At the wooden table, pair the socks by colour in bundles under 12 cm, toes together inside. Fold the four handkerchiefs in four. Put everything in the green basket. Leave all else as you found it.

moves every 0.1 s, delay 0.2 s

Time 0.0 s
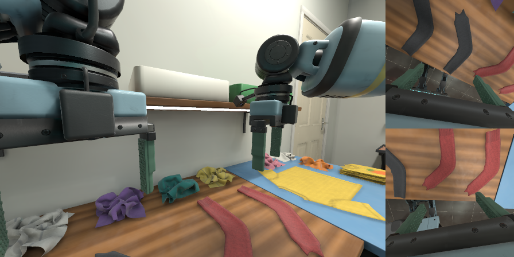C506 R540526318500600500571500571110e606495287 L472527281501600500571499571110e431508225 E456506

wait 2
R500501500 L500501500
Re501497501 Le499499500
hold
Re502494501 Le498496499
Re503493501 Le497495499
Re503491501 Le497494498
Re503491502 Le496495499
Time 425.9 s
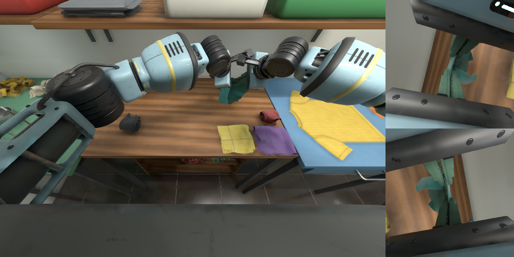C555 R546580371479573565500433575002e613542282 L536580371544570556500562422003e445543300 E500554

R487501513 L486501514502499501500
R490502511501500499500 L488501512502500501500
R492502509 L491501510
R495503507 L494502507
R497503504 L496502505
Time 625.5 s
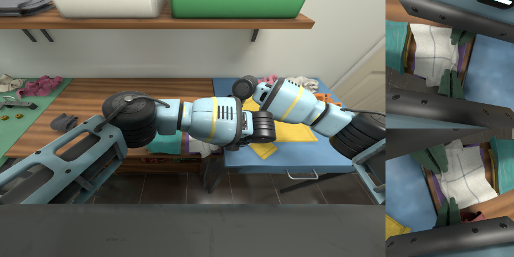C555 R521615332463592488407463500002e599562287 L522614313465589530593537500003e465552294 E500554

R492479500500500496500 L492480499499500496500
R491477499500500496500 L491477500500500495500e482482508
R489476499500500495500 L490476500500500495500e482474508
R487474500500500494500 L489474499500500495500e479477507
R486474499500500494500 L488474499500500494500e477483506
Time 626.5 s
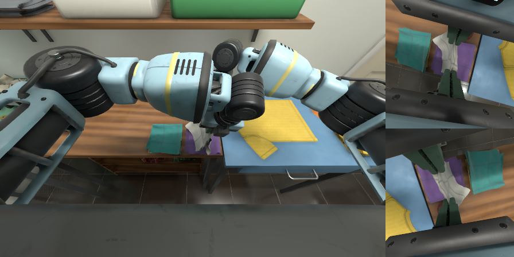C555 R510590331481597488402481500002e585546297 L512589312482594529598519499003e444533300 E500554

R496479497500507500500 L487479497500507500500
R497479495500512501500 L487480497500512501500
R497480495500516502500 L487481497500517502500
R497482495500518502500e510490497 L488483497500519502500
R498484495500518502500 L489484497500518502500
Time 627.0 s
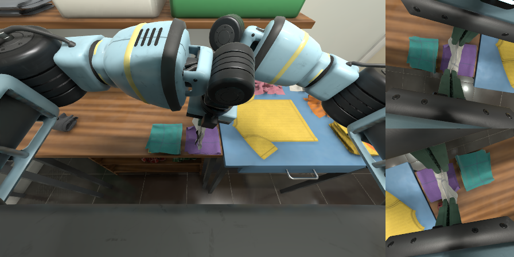C555 R507578329479597492403481518002e584541297 L504578311487594532596519482003e434527300 E500554

R499486495501517503500 L491486498501516503500
R500488496502515503500 L492488500502515503500e487490497
R501489495502514503500 L493489500502514504500e490490497
R501490495502514504500 L493490500502514504500e490491497
R502491495503514505500 L493490500503514504500
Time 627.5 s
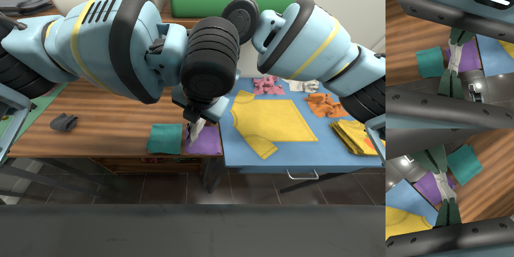C555 R507570326473596502415475546002e590537295 L499570310493593537585525454003e426521298 E500554

R502491495503514505500 L494490501503514504500
R502492495503514504500 L495492500503514505500
R502491495503514504500 L495492501503514505500
R501491495503514504500 L495492501503514504500
R501492496503514504500 L496492501503514503500
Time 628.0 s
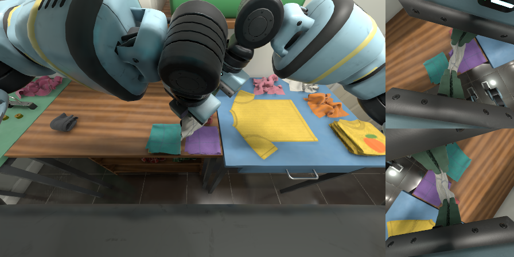C555 R508565323467593515432466565002e596536292 L496565310496590544567535435003e421518297 E500554

R501492496503514503500 L496492501503514503500
R501492495503514503500 L497492501503514503500
R501492495503515502500e503490498 L497492502504514502500
R502492496504515502500 L497492503504515502500
R501492496504514502500 L497492504504515502500
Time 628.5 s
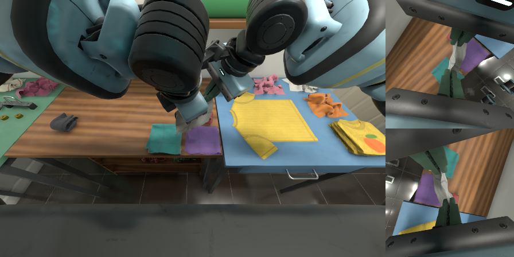C555 R508561321468590530455458578002e599533291 L494561311504587550546542422003e415517295 E500554

R501493496503514501500 L498493504504514502500
R502493496504514501500 L499493505504514501500
R502493496505514501500 L499493505504514501500
R502493496504514501500 L499493505504514501500
R501493496504514501500 L499493506505514501500
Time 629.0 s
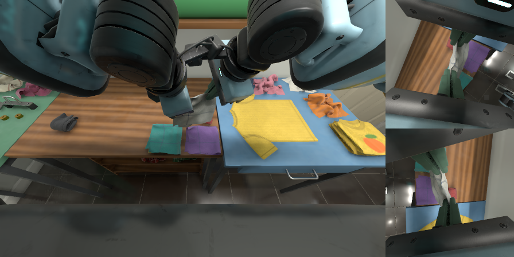C555 R509557319476586545478450584002e597529291 L493557314516583553521550416003e407517293 E500554

R501494496504513500500 L499495505504513500500
R502495497503512500500 L499496504503511500500
R501497498502509500500 L500497504503509500500
R501498498502506500500 L501497503502506500500
hold
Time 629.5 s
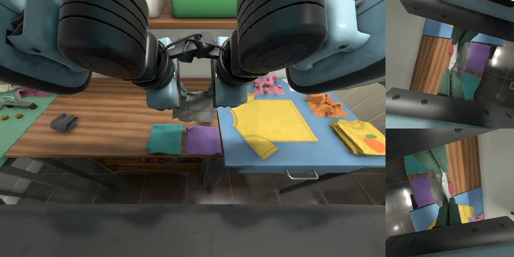C555 R510554317487583555498445583002e593525293 L493554316528579554502556417003e400519291 E500554

hold
hold
hold
hold
hold
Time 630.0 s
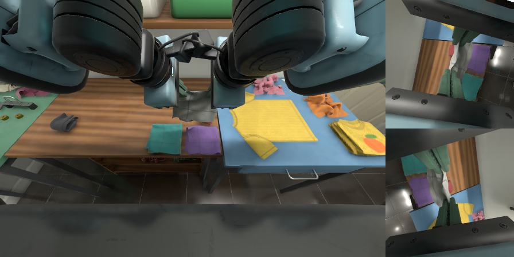C555 R510554317488582556500444583002e592524293 L493554316529579554500556417003e400520290 E500554

L500500500500501501500
R500498500 L500498500e501505502
R500492500e499498500 L500493500e502506503
R500485500501500500500e498495500 L500486500501500500500e502501502
R500479499e496492499 L500478500e502495501
R500474499e496488498 L500474499e503491499
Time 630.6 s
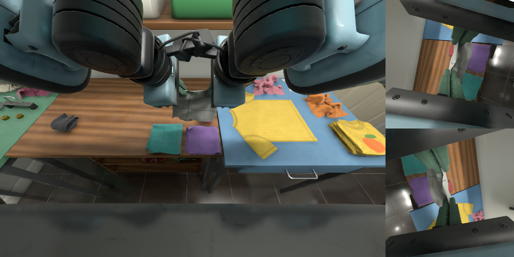C555 R510553317488582556500444583002e592525293 L493553317529579554499557418003e401523292 E500554

R500471500501501500500e497482496 L500472499501500500500e503485497
R501475500e499481495 L500475499e502483496
R500477499e500481494 L500477500e501483495
R500479499e500482493 L500479500e501483494
R500478499501500500500e500480492 L500478499501500500500e500481492
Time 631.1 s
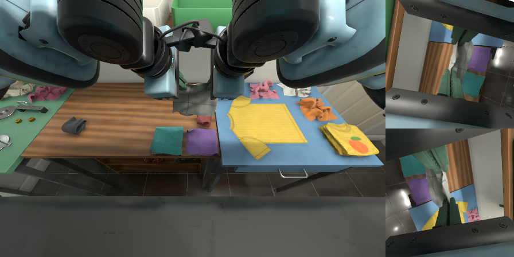C555 R510552322488581557500442582002e590528297 L493551322529578555499558418003e402528295 E500554

R500478500e501480491 L499479499e500481491
R500479500e501481490 L499479500e501483491
R500480499e500482489 L500480500e501484490
R500482500e500483487 L500482500e501483488
R500484500e500485486 L500484500e501485486
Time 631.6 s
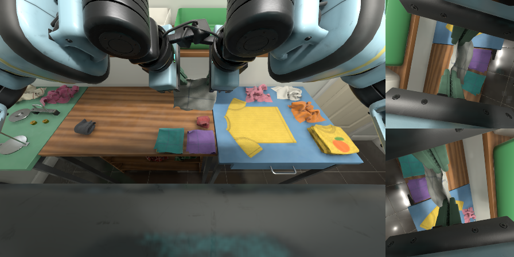C555 R510553331488581558500442581002e590531301 L493553331529578556499559419003e403532300 E500554

R500488501499500500500e500488484 L499488501499500500500e502489485
R500495502498500500500e500493485 L499495502498500500500e502495485
R500503502498500500500e499503492 L500503502498500500500e503504492
R500506501 L500506502e502508500
R501503501 Le501505503
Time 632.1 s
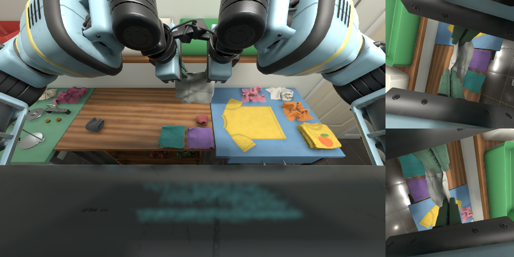C555 R510558345488582557500443582002e590538307 L493558345529579555499557418003e403539306 E500554

hold
hold
hold
R500499500
hold
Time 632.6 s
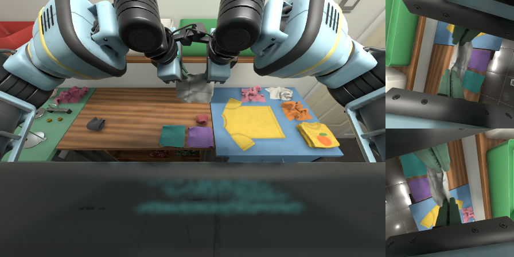C555 R510559345488582556500444583002e590539307 L493559345529579554499556417003e404540307 E500554

hold
hold
hold
hold
hold
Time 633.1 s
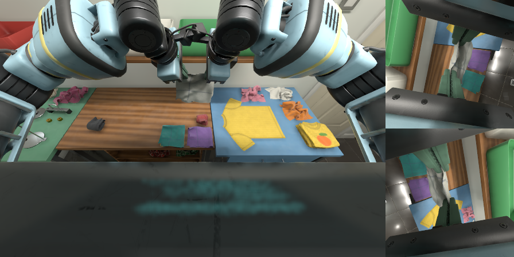C555 R510559345488582556500444583002e590539307 L493559345529579554500556417003e404540307 E500554

hold
hold
hold
hold
hold
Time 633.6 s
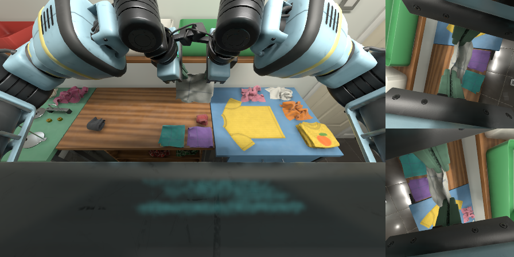C555 R510559345488582556500444583002e590539307 L493559345529579554500557418003e404540307 E500554

hold
hold
hold
hold
hold
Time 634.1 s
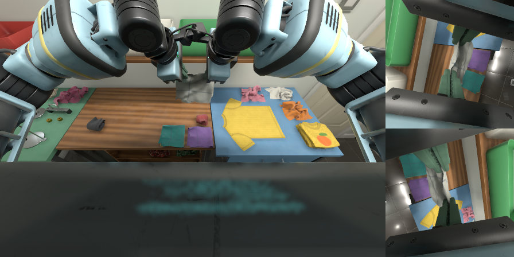C555 R510559345488582556500444583002e590539307 L493559345529579554500557418003e404540307 E500554

hold
hold
R502493500501500500500 L501493500
R503485501502500500500 L503486500502500500500
R506478501503500500500 L506479500503499500500
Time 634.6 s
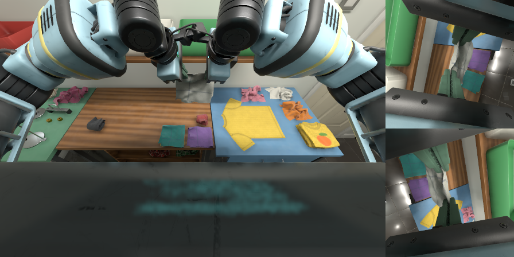C555 R510559345488582556500444583002e590538307 L493559345529579554500556417003e404539307 E500554

R508474500504500500500 L508474501504499500500
R510471500505500500500 L510470501505500500500
R512469502505500500500 L512469501506500501500
R514469502505500500500 L514470502506500500500
R515471502506500500500 L514472503506500500500
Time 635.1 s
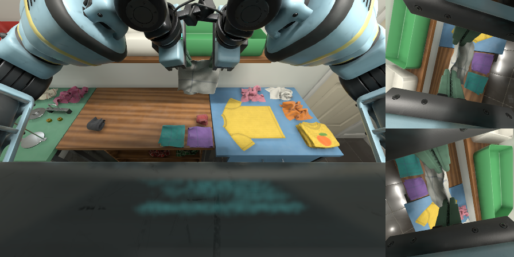C555 R514546345488578562500438578002e593531306 L497545346529575560500562422003e410531308 E500554

R515474504506500500500 L514474504505500500500
R515478506505500500500 L514478505505500500500
R512484506503500500500 L512484505504500500500
R509490504502501500500 L509490504503500500500
R504495502502500500500 L504494502
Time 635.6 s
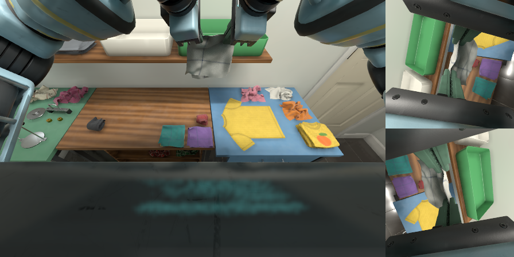C555 R522532348488571569500431572002e598527302 L505532347529569566500569428003e418524309 E500554

R501498500501500500500 L500498501
hold
R500500500
hold
hold
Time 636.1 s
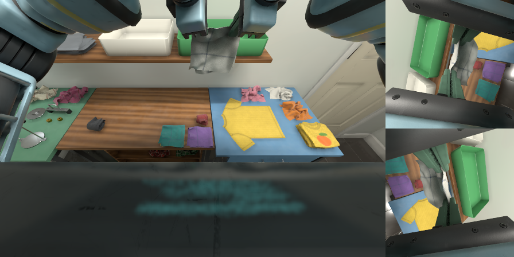C555 R524530348488570570500429571002e599526302 L506530348529568568500571429003e419523309 E500554

L500500500
hold
hold
hold
hold
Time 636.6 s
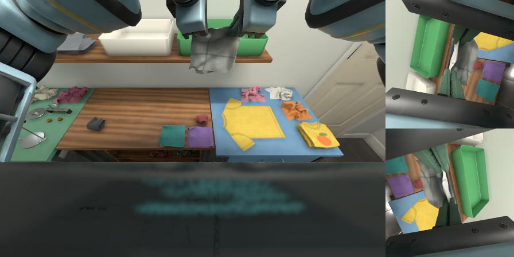C555 R524530348488570570500429571002e599526302 L507530348529568568500571429003e419523309 E500554

B505501500
B518503500
B533506500
B545508500
B552509501
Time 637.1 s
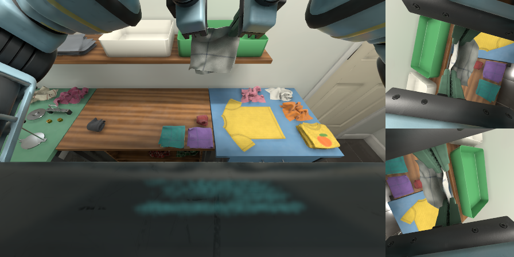C554 R524529349488570571500429570002e598527306 L506529348529567568500571430003e418523313 E500554

B555509501
B551509500
B542508500
B530505500
B515502500
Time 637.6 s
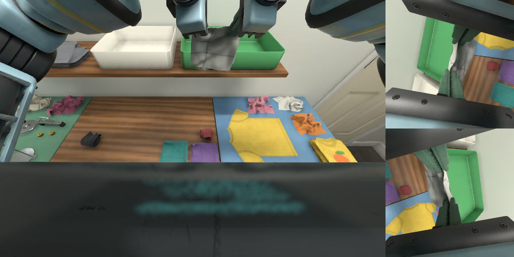C555 R524530348488570570500430571002e598526303 L507530348529568568500571429003e419523310 E500554

hold
hold
hold
hold
hold
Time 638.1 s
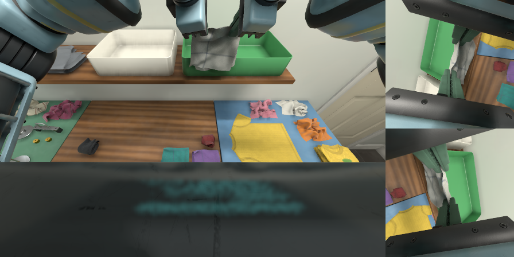C555 R524529348488570570500429571002e599526303 L507529348529567568500571430003e419523310 E500554

hold
hold
hold
hold
hold
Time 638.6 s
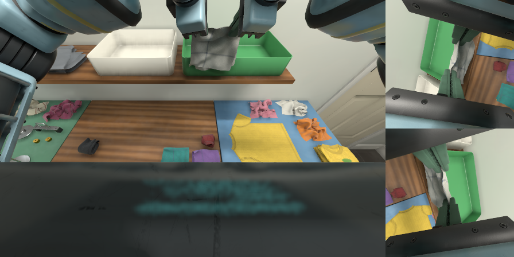C555 R524530348488570570500429571002e599526302 L507529348529568568500571429003e419523309 E500554

hold
hold
L500499499
hold
hold
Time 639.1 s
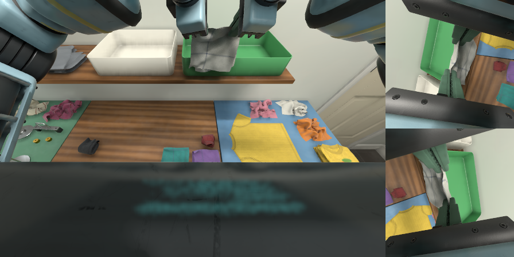C555 R524530348488570570500429571002e599526302 L507530348529568568500571429003e419523309 E500554

hold
hold
hold
hold
hold
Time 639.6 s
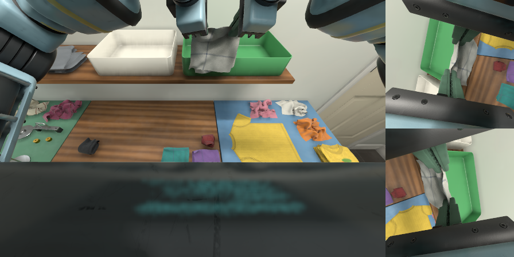C555 R524530348488570570500429571002e599526302 L507529348529568568500571429003e419523309 E500554

hold
hold
hold
hold
hold
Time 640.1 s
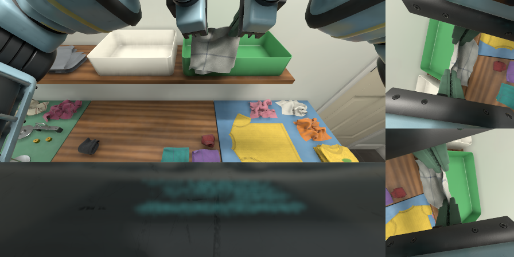C555 R524530348488570570500429571002e599526302 L507529348529568568500571429003e419523309 E500554

hold
hold
hold
hold
hold
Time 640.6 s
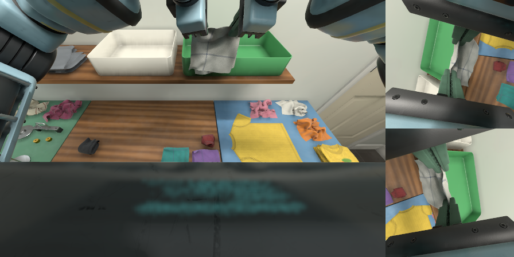C555 R524530348488570570500429571002e599526302 L507529348529568568500571429003e419523309 E500554

hold
hold
hold
hold
hold
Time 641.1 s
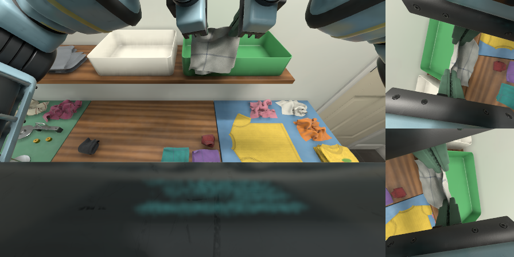C555 R524530348488570570500429571002e599526302 L507529348529568568500571429003e419523309 E500554

hold
hold
hold
hold
hold
